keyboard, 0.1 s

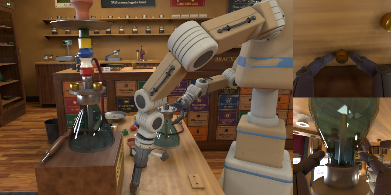R 93 342 991, -67 47 -57, 65 0 -76, 68, tips 0 -43 146, 0 42 147. L -48 444 636, -24 97 0, 2 0 -100, 35, tips 0 26 146, 0 -26 146. Base. Camera 462, 0 22 97, 100 1 0

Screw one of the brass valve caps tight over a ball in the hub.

R> x2 thumb 0 3 0 index 0 -3 0 L> x2 thumb 0 -3 0 index 0 3 0
